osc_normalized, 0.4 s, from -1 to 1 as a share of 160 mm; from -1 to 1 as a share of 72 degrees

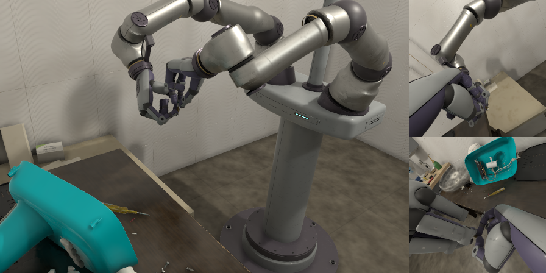R 617 37 894, -58 68 -44, 79 37 -48, 0, tips 17 42 112, 24 57 114, 5 32 79, -11 28 71. L 621 39 939, 5 -26 -96, 4 96 -26, 1, tips 17 -42 137, 23 -58 138, 5 -61 138, -11 -29 72. Camera 1171 747 1340, -58 -65 -49, -76 65 5

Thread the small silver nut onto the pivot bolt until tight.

[0.000, 0.000, 0.000, 0.000, 0.000, 0.000, 1.00, 0.000, 0.000, 0.000, 0.000, 0.000, 0.000, 0.000, 0.000, 0.000, 0.000, 0.000, 0.000, -0.001, 0.001, -0.002, -0.002, 0.007, 0.041, 0.88, 0.005, 0.045, 0.009, 0.000, -0.027, 0.006, 0.000, -0.035, 0.010, 0.000, 0.000, 0.000]
